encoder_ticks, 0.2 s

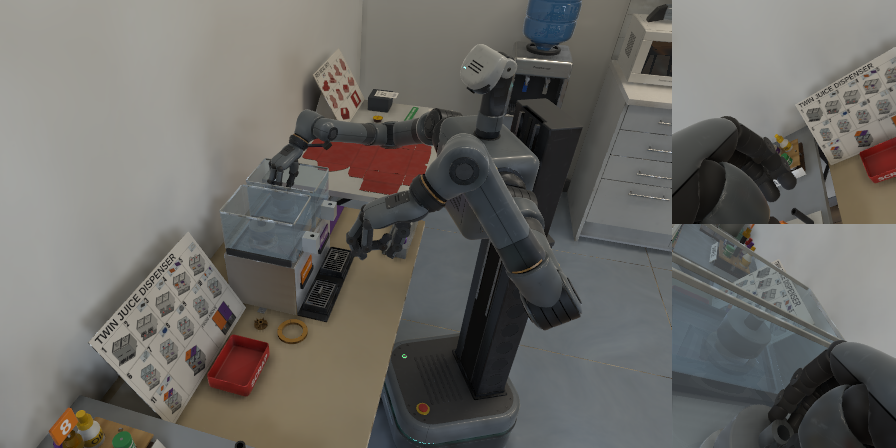R joints 16 58 -7 121 65 -66 5, 573 -245 279, 14 11 -98, 82 55 17, 16, tips 16 29 124, 25 61 125, 6 63 125, -14 43 56. L joints 17 82 38 113 92 -102 16, 451 431 557, 9 -1 -100, -98 17 -9, 34, tips 16 -21 123, 26 -72 125, 6 -72 124, -13 -40 67. Torso joints 641. Base. Camera 645 1095 1115, -14 -79 -59, -99 17 1
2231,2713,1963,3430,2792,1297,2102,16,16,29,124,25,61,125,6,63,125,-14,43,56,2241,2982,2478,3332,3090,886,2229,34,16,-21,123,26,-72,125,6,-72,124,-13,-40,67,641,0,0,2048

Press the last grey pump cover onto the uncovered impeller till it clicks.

2230,2715,1967,3434,2793,1295,2103,13,16,30,124,25,60,125,6,62,125,-14,42,57,2240,2980,2481,3334,3090,885,2229,34,16,-21,123,26,-72,124,6,-72,124,-13,-40,66,642,0,0,2048
